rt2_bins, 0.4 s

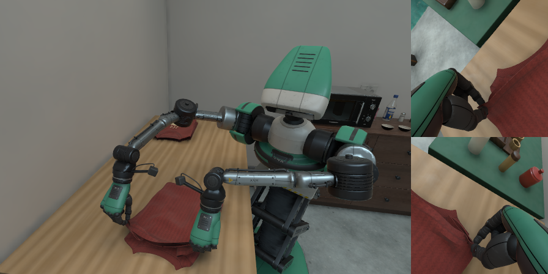R 683 -272 871, -21 -9 -97, 90 37 -22, 0, tips 16 40 123, 17 54 124, 6 45 63, -10 43 56, -22 41 51. L 579 -27 868, -30 -11 -95, -89 -33 32, 0, tips 16 -40 123, 16 -56 124, 7 -45 63, -10 -43 56, -22 -41 51. Base. Camera 939 264 1434, -70 -58 -42, -66 75 4

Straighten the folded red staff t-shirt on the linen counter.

0 108 121 149 136 111 132 255 128 128 128 128 128 128 128 128 128 128 128 128 128 128 128 109 120 149 137 104 125 254 128 128 128 128 128 128 128 128 128 128 128 128 128 128 128 128 128 128
